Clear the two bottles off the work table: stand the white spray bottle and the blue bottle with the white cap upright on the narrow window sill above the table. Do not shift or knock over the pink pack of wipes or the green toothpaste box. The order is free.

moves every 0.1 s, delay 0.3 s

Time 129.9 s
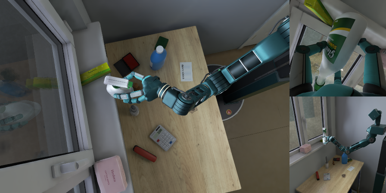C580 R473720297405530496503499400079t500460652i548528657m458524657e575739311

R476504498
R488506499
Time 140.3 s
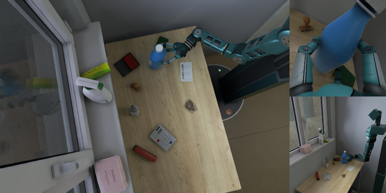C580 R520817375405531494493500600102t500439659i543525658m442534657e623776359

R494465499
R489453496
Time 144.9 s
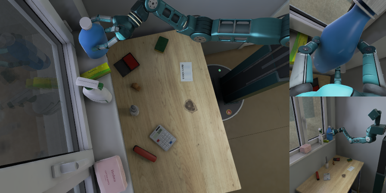C580 R446710353406532491490499599102t500439659i543525658m441534657e558723365

R501504499
R502502500
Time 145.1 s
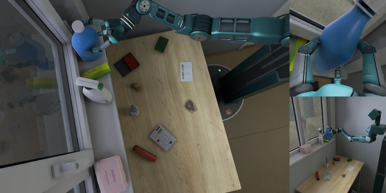C580 R441711351406532491490500599101t500439659i543525658m441534657e555716363

hold
hold
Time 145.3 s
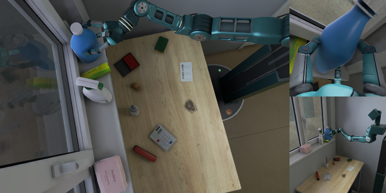C580 R439714350406531491490500599101t500439659i543525658m441534657e555714363

hold
Rt500504500i508505500m495503500
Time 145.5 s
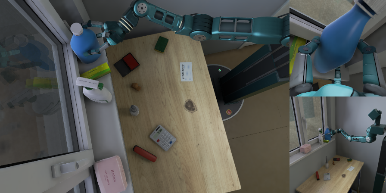C580 R439714350405531490490500599102t500439659i543525658m442534657e555714363

Rt500476493i510506500m500500501
R503499501i517510498m498501501
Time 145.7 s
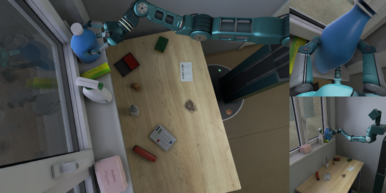C580 R439714350405531490490500599101t500439659i543525658m442534657e555714363

Rt500476493i517510497m491505498
R501505500500500499500t500482493i516509496m487507496
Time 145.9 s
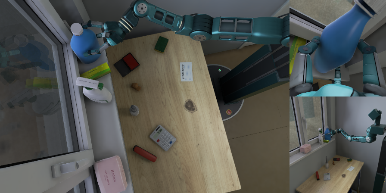C580 R439714350405531490490500599105t500438659i545526658m440535657e555714363

Rt500492497i513507497m489506496
Rt500501500i510506497m494503497
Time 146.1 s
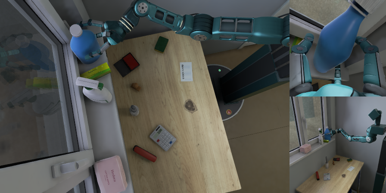C580 R440713350405530490490500599126t500418654i555532658m439535658e555714363

Rt500509503i507504498m498501498
R500500500t500510502
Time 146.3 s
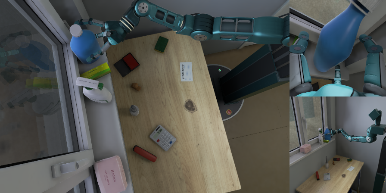C580 R440714351405531490490500600147t500408650i564537655m431540655e555715363

Rt500507501
hold
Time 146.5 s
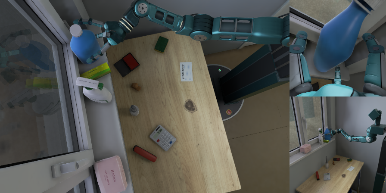C580 R439715350405531490490500599147t500410650i570541654m428542654e555715363

Rt500502500
hold
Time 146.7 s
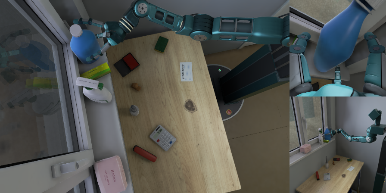C580 R439715350405531490490500599147t500417652i573542653m428542653e555715363

hold
R500500500
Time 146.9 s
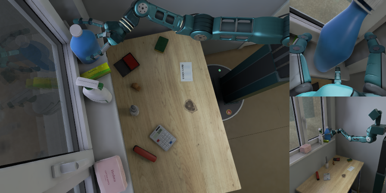C580 R440715350405531490490500599147t500419652i573542653m427542653e555714363

R498501500
hold
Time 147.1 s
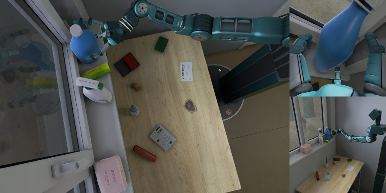C580 R439715350405531490490500599147t500420652i573542653m427542653e555714363

hold
hold
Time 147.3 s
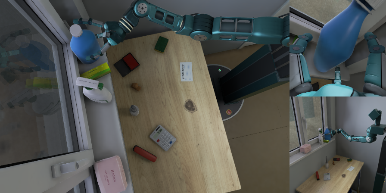C580 R439715350405531490490500599147t500420652i573542653m427542653e555714363

R505498500
R512496501
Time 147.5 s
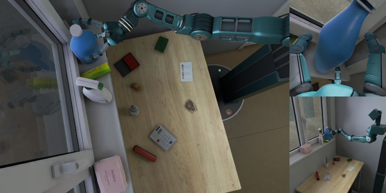C580 R439715350405531490490500600147t500420652i573542653m427542653e555713363

R521493503
R529491503
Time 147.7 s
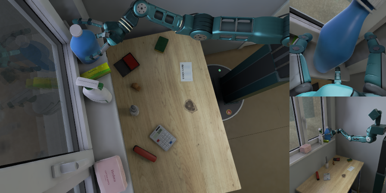C580 R439715350405531490490500599147t500420652i573542653m427542653e555713363

R537488504
R542486505
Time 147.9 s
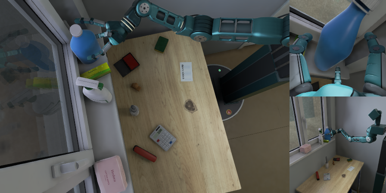C580 R441714351405531490490500599147t500420652i573542653m427542653e556717363

R542486506
R537488505
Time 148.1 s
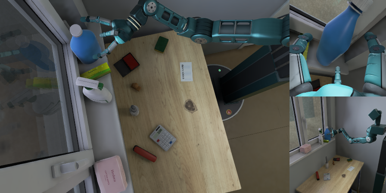C580 R449712351405531490490500599147t500420652i573542653m427542653e558723364

R527491503
R517494502
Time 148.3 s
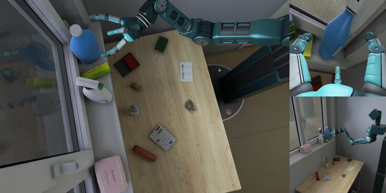C580 R458709352405531491490500600147t500420652i573542653m427542653e561730364

R508497500
hold
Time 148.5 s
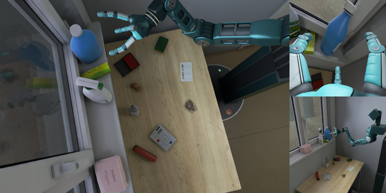C580 R465706353405531491490500600147t500420652i573542653m427542653e564734365

hold
hold
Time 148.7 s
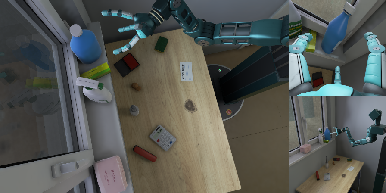C580 R468705354405531491490500600147t500420652i573542653m427542653e565736366

R500500500
hold
